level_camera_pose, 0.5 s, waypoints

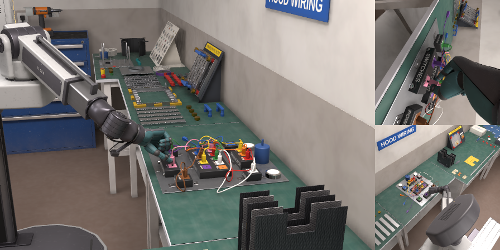R -57 620 1456, 76 62 -20, 23 4 97, 0, tips 17 38 122, 16 60 122, 7 33 70, -8 29 64, -17 30 57. Base. Camera 678, 0 33 95, 100 0 0
R486655614576562480523504597000t500500500i500500500m500500500r500500500l500500500 B500500500

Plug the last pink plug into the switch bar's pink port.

R486655614558580485522502598001t503513495i502488497m500500501r500500499l500501501 B501500500
